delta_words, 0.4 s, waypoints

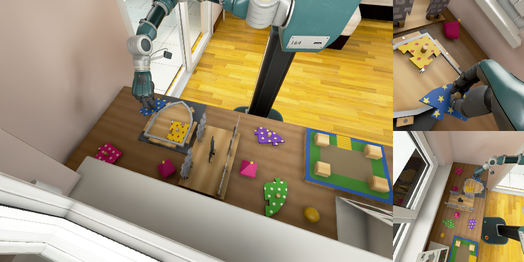R -215 576 513, -1 100 -1, -3 -1 -100, 5, tips 15 36 125, 24 55 125, 6 57 126, -10 43 56, -22 42 51. Base. Camera 669, -4 84 54, 100 5 0

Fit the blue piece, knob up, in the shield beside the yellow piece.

R right 48 down 3 near 5 ccw 35 close 5t500511497i499495498m501494497r499500499l500500500 B500500500
